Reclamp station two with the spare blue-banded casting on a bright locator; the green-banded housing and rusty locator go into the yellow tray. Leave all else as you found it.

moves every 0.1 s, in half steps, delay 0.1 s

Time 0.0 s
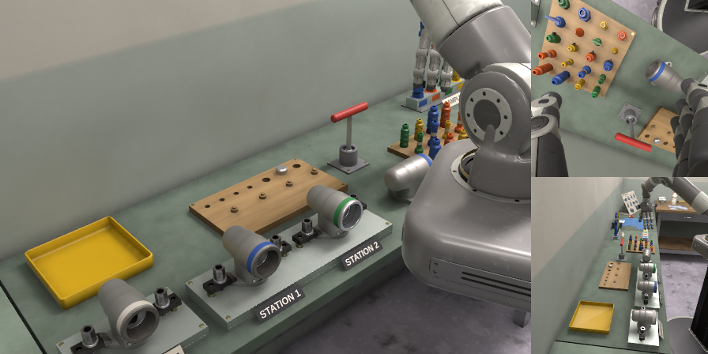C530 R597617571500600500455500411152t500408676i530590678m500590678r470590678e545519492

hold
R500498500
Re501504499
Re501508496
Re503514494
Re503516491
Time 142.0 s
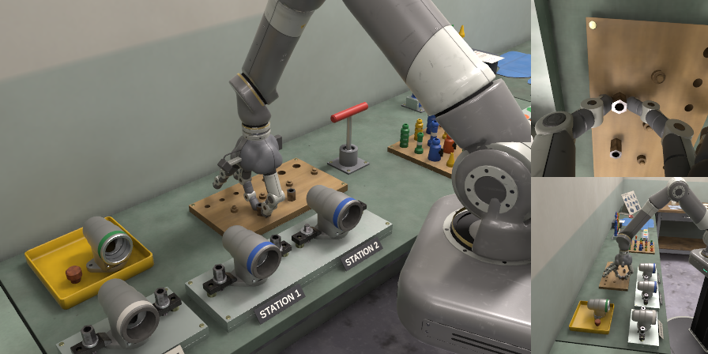C530 R489675520500600500436500577015t500480675i530622659m500518677r470622659e526532466

Rt500513495i500492506r500492506
R500490500t500513495i500492506r500492506
R500476500i500492506r500492506
R504464490i500492505r500492505
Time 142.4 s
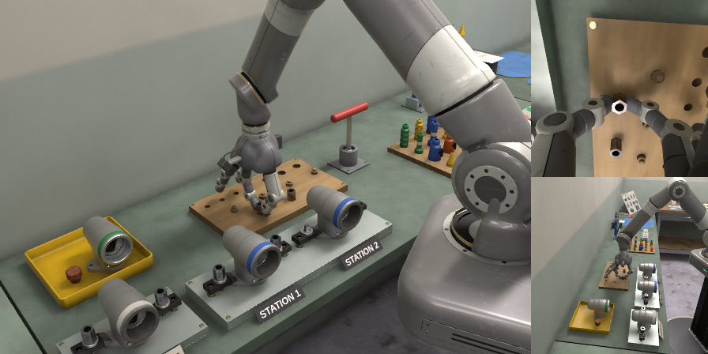C530 R489673520500600500436500577013t500481675i530613666m500517677r470613666e527531465

R512462473i500492505r500492505
R524464451i500492505r500492505
R538468434i500492505r500492505
R553470427i500492504r500492504
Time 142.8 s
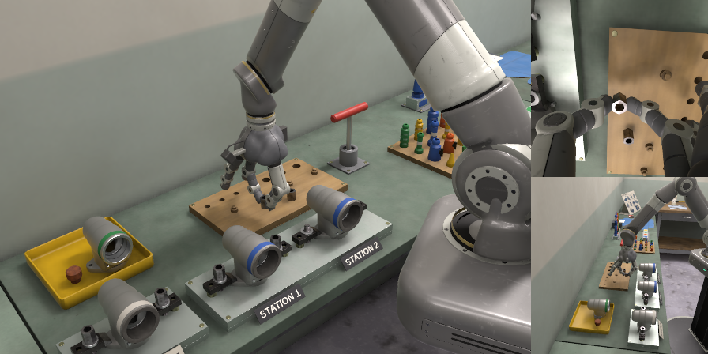C530 R496664508499600501436499577013t500481675i530602673m500517677r470602673e533522456

R565474429
R569480433i500495502r500496502
R568482438i500496502r500496502
R555488451
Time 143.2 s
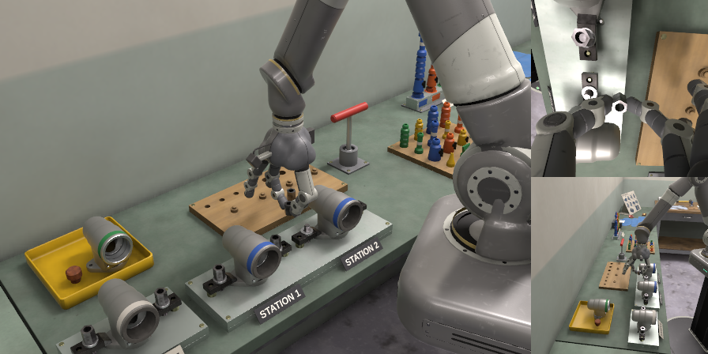C530 R510660494499600501436499577013t500481675i530595676m500517677r470596676e545513446

R539496468
R521502484
R508502494
R501500499
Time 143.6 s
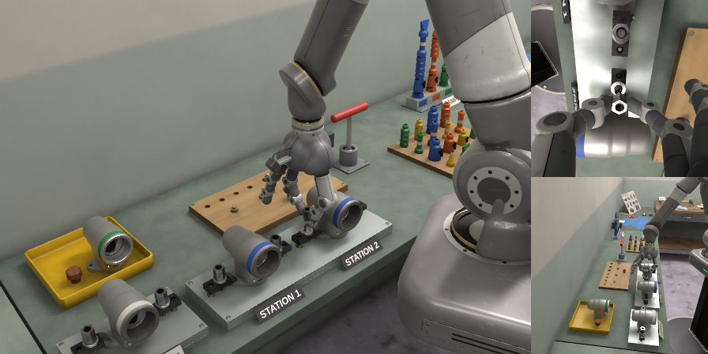C530 R514660491499600500436499577013t500481675i530594677m500517677r470595677e549510444

R500500500499500499500
hold
hold
R499502499
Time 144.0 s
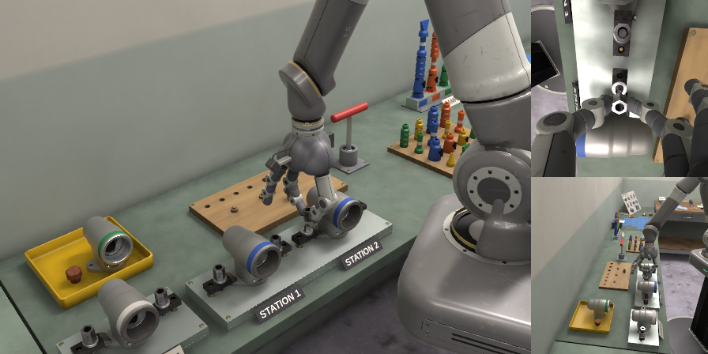C530 R514660491500600500436500577013t500481675i530594677m500517677r470595677e549511444

R497506497
R496508496501500501500
R497508497
R498510496
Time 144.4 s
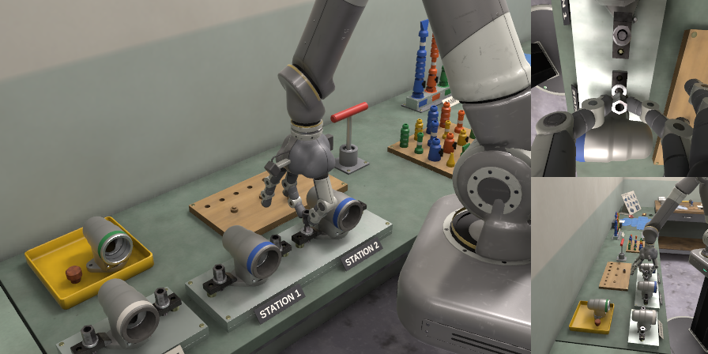C530 R514661490499600500436499577013t500481675i530594677m500517677r470595677e548511444

R498512496
R499512499
R500508500
R500506500
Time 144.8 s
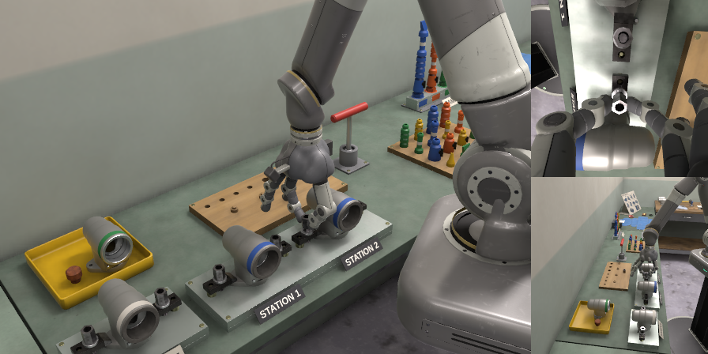C530 R514664490499600500436499577013t500481675i530594677m500517677r470595677e546512446

R500504500
R500502500501500501500
hold
hold
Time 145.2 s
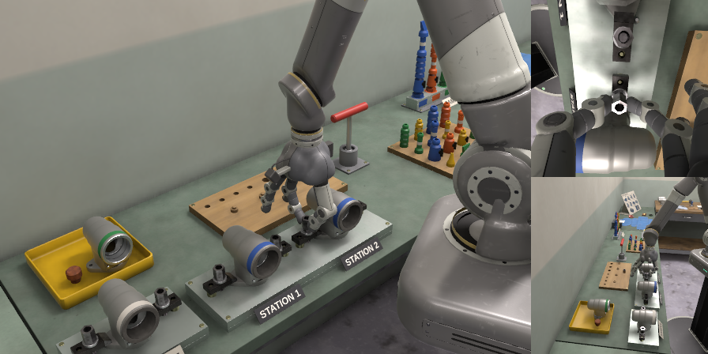C530 R514664490499600501436499577013t500481675i530594677m500517677r470595677e546512446

R499500501t500509497m500486495
R499498501t500503499m500496499
Rt500499500m500501500
Rt500498500m500502500
R500500500t500497500m500503500
Rt500496500i500502499m500505500r500502499
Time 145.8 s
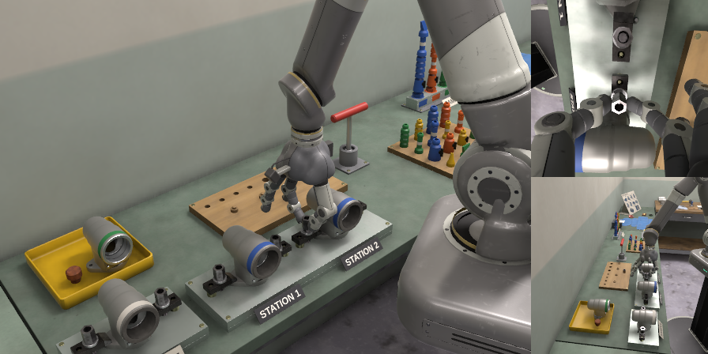C530 R514664490499600501436499577018t500478675i530594677m500519677r470595677e546512446

Rt500493500i500516492m500507500r500516491
Ri500517491r500519489
Ri500516490r500519488
R500492500i500513491r500515489
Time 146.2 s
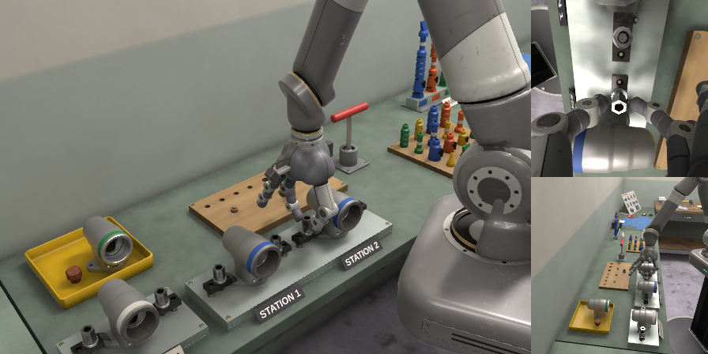C530 R514664490499600501436499577031t500472676i530610668m500526677r470612667e546512446

R500476500i500513490r500512491
R494464506i500510492
R486458514i500505495
R468464530i500505496r500501499
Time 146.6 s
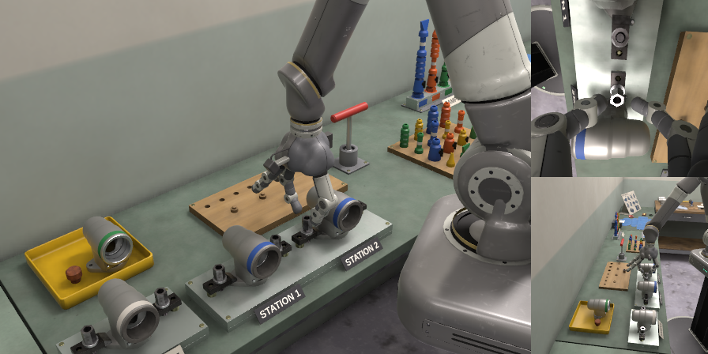C530 R512657491499600501436498577032t500471675i530620661m500526678r470624658e550510442

R447476549499500499500
R438488565i500503497
R442496578i500504496r500502498
R462500586500502500500
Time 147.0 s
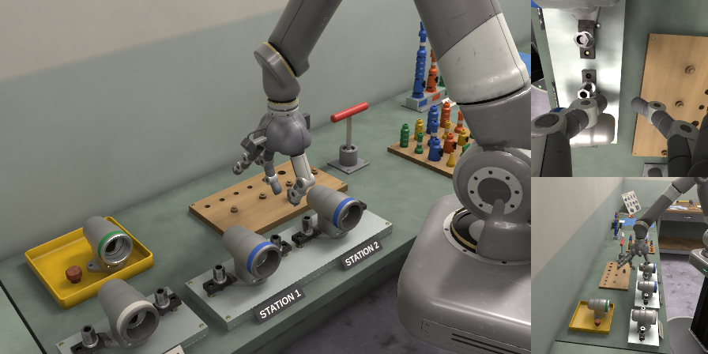C530 R500653505500600500436500577032t500471675i530621661m500526678r470622659e542514449

R491500594
R515504594e483528544
R532508591500500500500e490528546
R536522578
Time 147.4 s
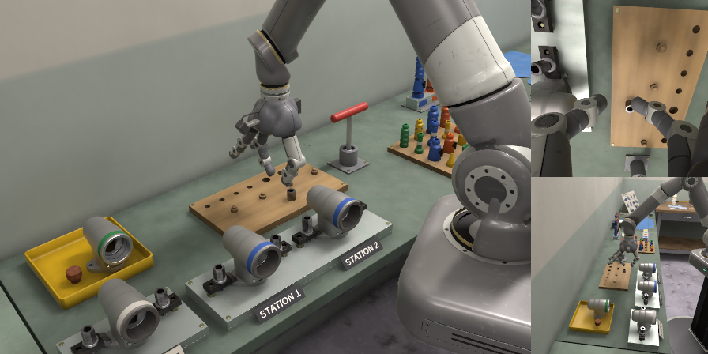C530 R502654525500600499437501578032t500471675i530621660m500526678r470623659e538521459

R531540563
R522550540
R510546518
R503530506r500503497
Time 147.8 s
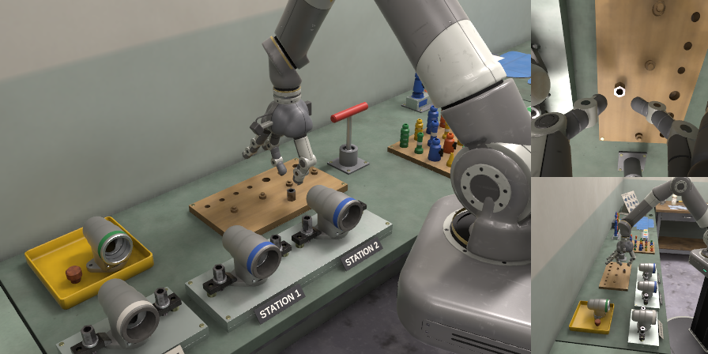C530 R507665535500600499437501578032t500471675i530621660m500526678r470623659e536528469

R500512500
hold
hold
hold
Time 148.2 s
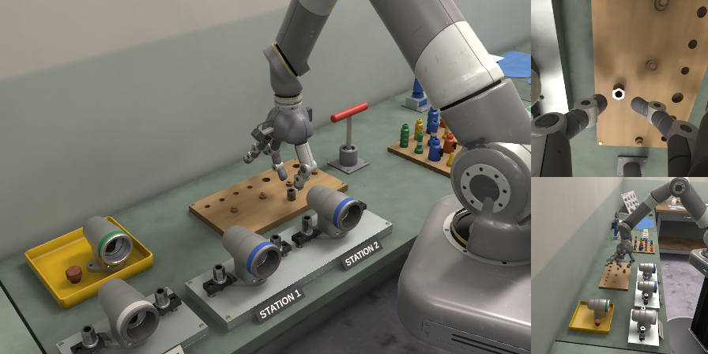C530 R507666535500600500437500578032t500471675i530621660m500526678r470622659e536528469

R500520500
R500540500
R500542500i500505496
R500532500t500503500i500503497m500497500r500502498
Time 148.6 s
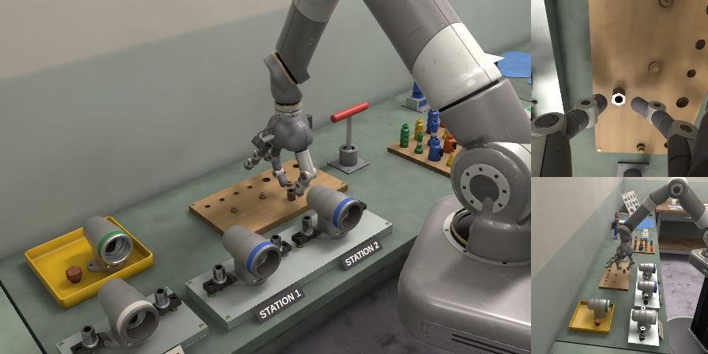C530 R507672535500600500437501578032t500471675i530622659m500526678r470622659e534532472

R501518499t500504500
Ri500501499m500496500
R500502500t500504500m500496500r500503497
R500502500t500504501m500496501
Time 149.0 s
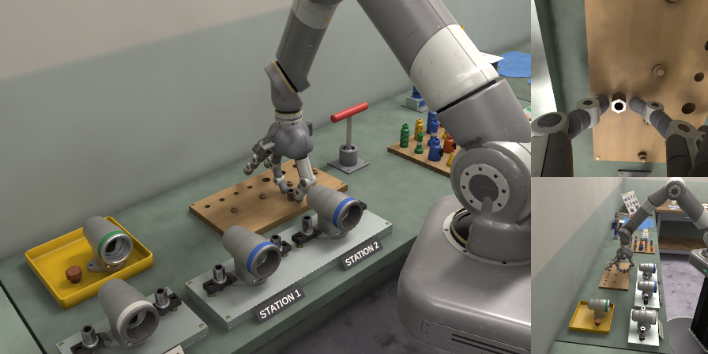C530 R507675535500600500437500578024t500475675i530625657m500522677r470621660e533533473

R500504500t500504501m500496501
Rt500504500m500496500
Rt500506500m500494500
Rt500506500m500494500
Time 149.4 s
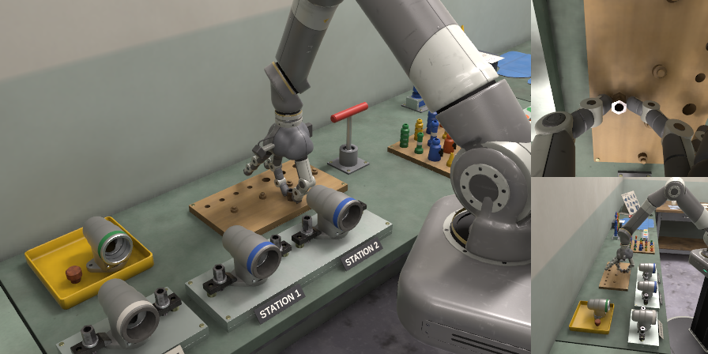C530 R507675535500600500437500578016t500479676i530625657m500518679r470621660e533533473

Rt500503499i500499501m500495498
Rt500508496i500495505m500487494r500500499
R500500500t500513494i500493506m500479490r500496503
R500488500t500514494i500492506m500478490r500493505
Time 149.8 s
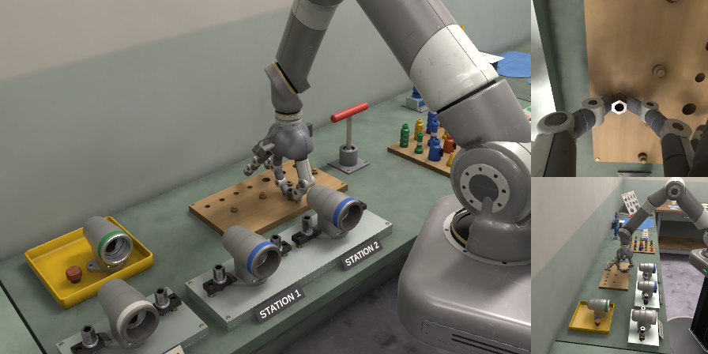C530 R507675535500600500437500578013t500480676i530619662m500517678r470615665e533533473

R504476498t500514494i500490507m500478490r500494504
R528474499i500494505r500497502
R554476499i500497502r500499500
R578472491
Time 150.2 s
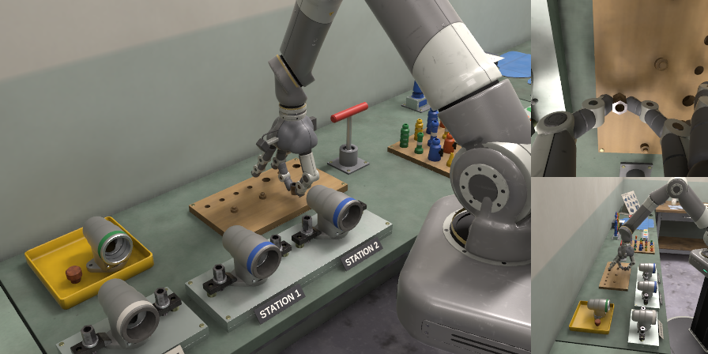C530 R513670534500600500437500578013t500481675i530609670m500517678r470606672e537529471

R590466478
R587466455i500497502r500504497
R578468436
R565472426
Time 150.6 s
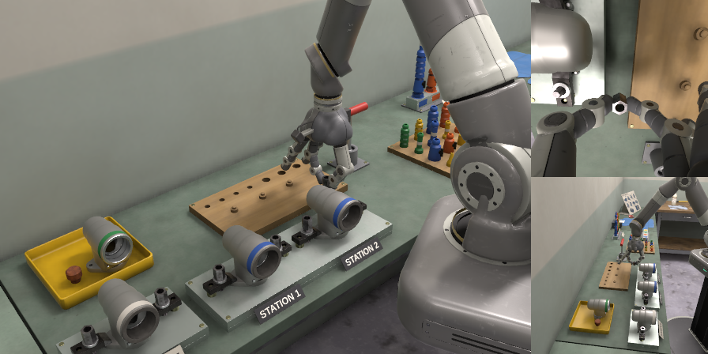C530 R531663526499600500437499578013t500481675i530607671m500517678r470602674e549519463

R555476425
R538488443
R525496463
R511500483
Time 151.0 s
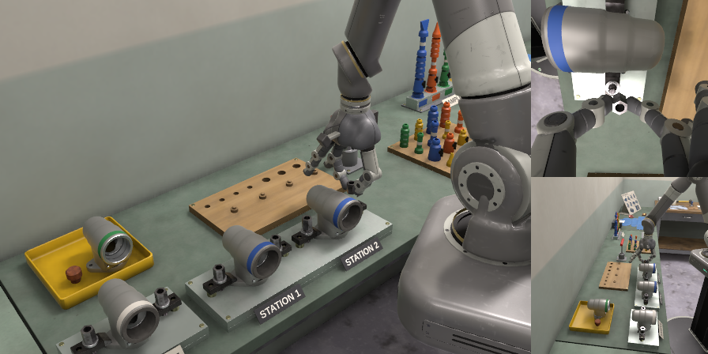C530 R541660512500600500437500578013t500481675i530606672m500517678r470602674e556512454

R503500497
hold
hold
hold
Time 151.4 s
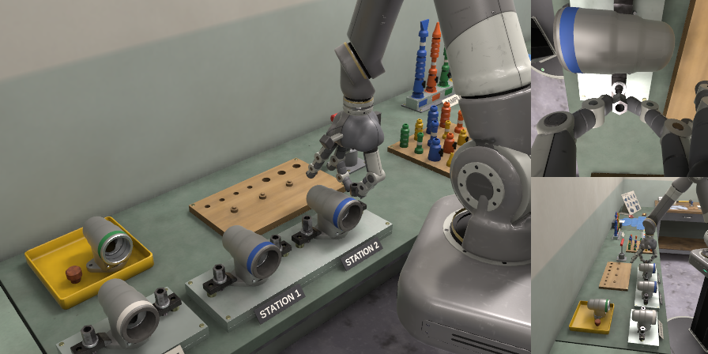C530 R541660512500600500437500578013t500481675i530606672m500517678r470602674e556512454

R500504497501498501500
R498508496
R496510496503500503500
R496510496503502503500
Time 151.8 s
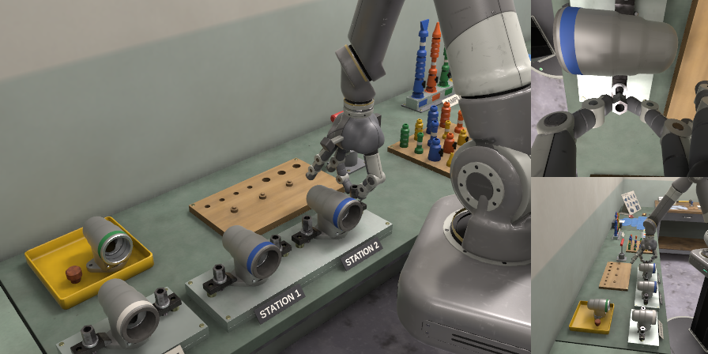C530 R540661512499600501437498577013t500481675i530606672m500517678r470602674e556512455

R498510496504502501500
R500510497
R499510499501500501500
R500508500
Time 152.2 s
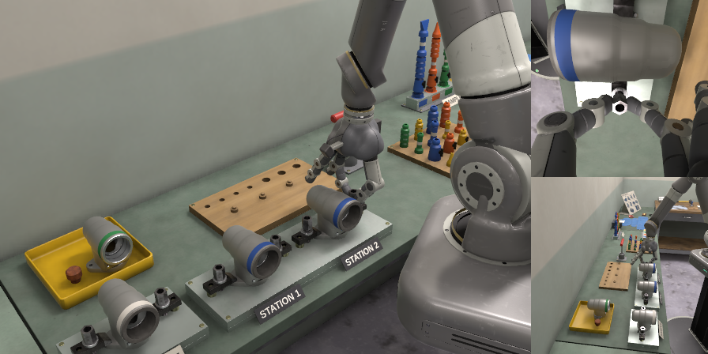C530 R540664511498600503437496578013t500481675i530606672m500517678r470602674e556513455

R500506500
R500504500
hold
R500500500
hold
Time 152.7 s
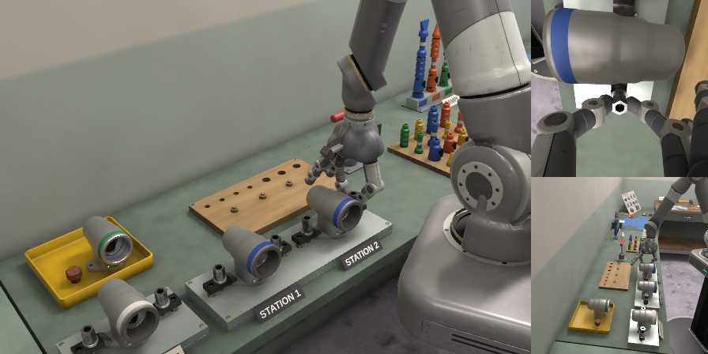C530 R540664511498600503437496578013t500481675i530606672m500517678r470602674e555513456

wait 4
Rt500510496m500483493r500505497
R500498500t500503499m500494498r500502499
Rt500499500m500501500r500501500
Rt500498500m500502500
Rt500497500m500503500
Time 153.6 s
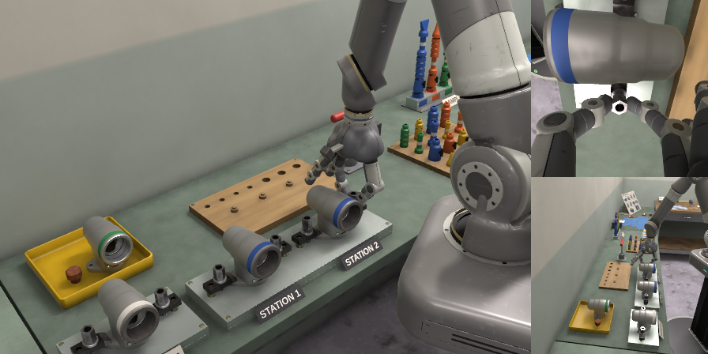C530 R540664511498600503437496578016t500479676i530606672m500519678r470603674e556513456

Rt500496500m500504500r500498501
Rt500492500i500509494m500508500r500511493
Rt500494500i500514490m500506500r500516489
Ri500513490r500516489
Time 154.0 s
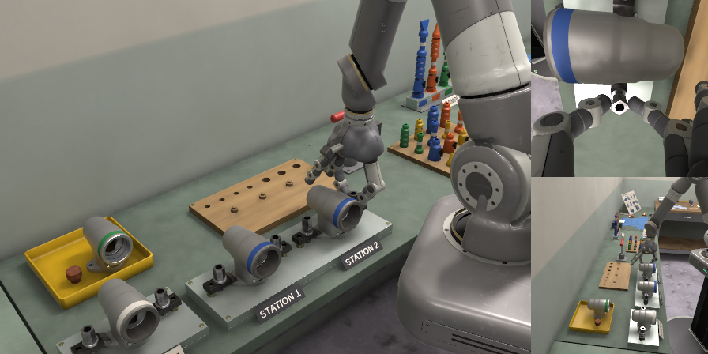C530 R540664511498600503437496578027t500474676i530610669m500524678r470607671e556513456

Ri500510492r500511491
R500496500t500494500i500505496m500505500
R500482500t500486500i500505496m500514500r500506494
R500464500t500479500i500505496m500521500r500505496
